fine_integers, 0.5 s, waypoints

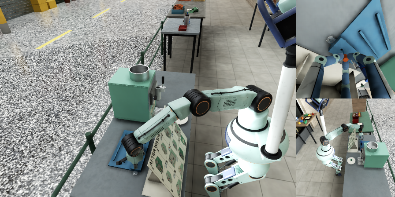R 554 316 811, 9 -33 -94, 24 -91 34, 11, tips 0 -14 145, 12 6 145, -11 6 145. Base. Camera 302 924 1714, 21 -78 -59, -97 -24 -4
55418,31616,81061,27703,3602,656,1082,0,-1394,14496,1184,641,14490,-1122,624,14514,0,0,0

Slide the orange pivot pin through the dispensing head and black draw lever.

53057,27160,89125,28726,4835,-1405,0,0,-609,14130,-39,13,13792,148,-75,13838,1,1,0
